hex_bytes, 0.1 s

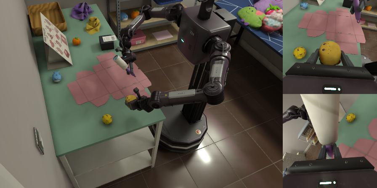R -33 1039 1114, 19 44 -88, -78 61 14, 21. L -14 1091 905, -41 64 64, 84 0 54, 68. Base. Camera 2015, 3 75 66, 100 -4 0

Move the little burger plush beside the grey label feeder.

8027F680A800800800FF37FB8027F480080080063C8107E17F3
